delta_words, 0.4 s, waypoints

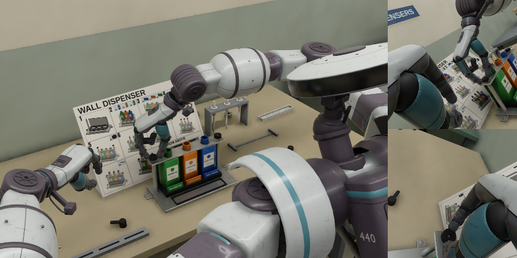R -139 713 1034, 1 100 -1, -100 1 1, 7, tips 20 38 153, 23 78 155, 9 54 89. L -273 657 853, 19 81 55, -27 58 -77, 4, tips 21 -41 153, 24 -76 155, 8 -54 93. Base. Camera 1671, -1 52 85, 100 2 0

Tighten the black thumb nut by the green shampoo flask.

R right 3 up 1 near 2 cw 40 close 7t503512497i502487497m500500493 L right 0 open 1t500499500i500500500m500500500 B500500500
